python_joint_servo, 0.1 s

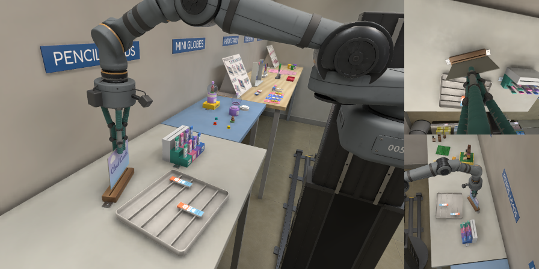R joints 62 21 68 52 -18 68 -63, 190 -648 955, 1 -4 -100, -64 -77 3, 6. Torso joints 880. Base. Camera 639 -190 1293, -83 -36 -43, -43 90 5
arm.servo_j([1.090, 0.372, 1.181, 0.903, -0.321, 1.190, -1.101])
arm.gripper.move(0.006)
torso.move(0.880)
base.move(0.000, 0.000, 0.000)

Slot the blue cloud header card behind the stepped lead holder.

arm.servo_j([1.190, 0.279, 1.197, 0.778, -0.432, 1.387, -1.116])
arm.gripper.move(0.000)
